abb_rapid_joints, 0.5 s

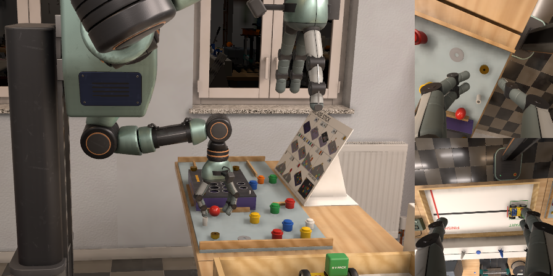R joints 28 98 125 -67 109 127, 331 -402 533, 0 0 -100, 0 100 0, 126, tips 0 -75 146, 12 74 147, -12 74 147. L joints -19 11 121 10 -101 23, 310 271 95, 0 0 -100, -96 -29 0, 50, tips 0 34 145, 12 -33 147, -12 -33 146. Torso joints 906. Base. Camera 101 -1175 649, 12 97 -23, 99 -12 2
T_ROB_R: MoveAbsJ [28.2,97.6,125.2,-67.1,108.7,127.1], vmax, fine, tool0;
T_ROB_R: g_MoveTo 126.1;
T_ROB_R: Set_thumb [0.0,-74.9,145.6];
T_ROB_R: Set_index [11.5,73.7,146.7];
T_ROB_R: Set_middle [-11.5,73.7,146.7];
T_ROB_L: MoveAbsJ [-19.5,10.9,120.8,10.4,-100.8,22.6], vmax, fine, tool0;
T_ROB_L: g_MoveTo 49.5;
T_ROB_L: Set_thumb [0.0,33.9,145.1];
T_ROB_L: Set_index [11.5,-32.6,146.7];
T_ROB_L: Set_middle [-11.5,-32.9,146.3];
Set_torso [906.4];
Set_base [0.0,0.0,0.0];

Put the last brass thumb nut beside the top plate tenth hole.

T_ROB_R: MoveAbsJ [28.1,97.8,125.3,-67.0,108.4,127.1], vmax, fine, tool0;
T_ROB_L: MoveAbsJ [-20.2,10.0,118.8,9.4,-98.2,22.4], vmax, fine, tool0;
T_ROB_L: g_MoveTo 50.0;
T_ROB_L: Set_thumb [0.0,33.8,145.0];
T_ROB_L: Set_index [11.5,-33.5,146.6];
T_ROB_L: Set_middle [-11.5,-33.4,146.2];
Set_base [-0.1,0.2,0.0];
